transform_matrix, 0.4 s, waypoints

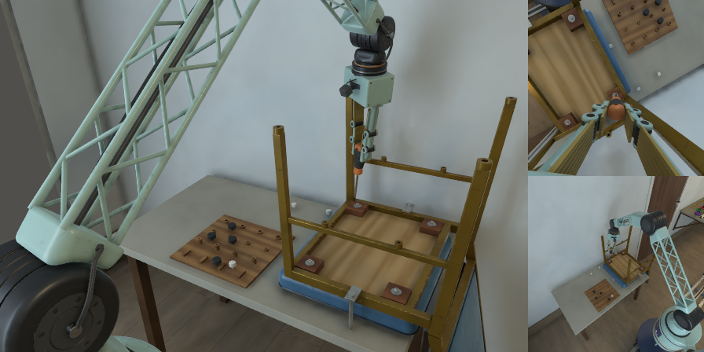R 609 -724 301, 13 -3 -99, 99 11 12, 32. Base. Camera -447 -189 803, 87 -20 -44, -25 -97 -6
matrix: -0.105 0.987 0.125 0.609 0.994 0.110 -0.027 -0.724 -0.040 0.122 -0.992 0.301; gripper: 0.032
base: 0.000 0.000 0.000

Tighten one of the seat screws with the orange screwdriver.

matrix: -0.106 0.986 0.125 0.609 0.994 0.110 -0.025 -0.738 -0.039 0.122 -0.992 0.296; gripper: 0.000
